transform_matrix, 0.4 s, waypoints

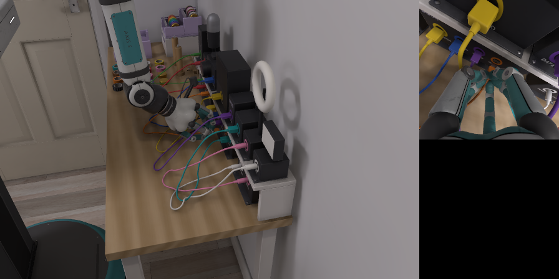R 645 -40 66, 73 10 -68, -23 -90 -38, 9, tips 0 -12 145, 10 -4 144, 8 10 144, -6 11 145, -12 -6 145. Base. Camera 470 -896 682, 16 78 -60, 97 -22 -2
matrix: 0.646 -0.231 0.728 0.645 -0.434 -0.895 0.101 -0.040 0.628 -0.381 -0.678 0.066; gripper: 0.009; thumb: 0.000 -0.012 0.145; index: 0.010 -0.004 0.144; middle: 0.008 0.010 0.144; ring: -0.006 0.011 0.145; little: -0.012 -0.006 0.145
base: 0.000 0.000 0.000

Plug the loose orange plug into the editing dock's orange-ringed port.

matrix: 0.642 -0.238 0.728 0.649 -0.440 -0.893 0.095 -0.041 0.628 -0.381 -0.679 0.064; gripper: 0.000; thumb: 0.000 -0.011 0.144; index: 0.008 -0.002 0.142; middle: 0.004 0.006 0.142; ring: -0.004 0.007 0.142; little: -0.007 -0.003 0.142
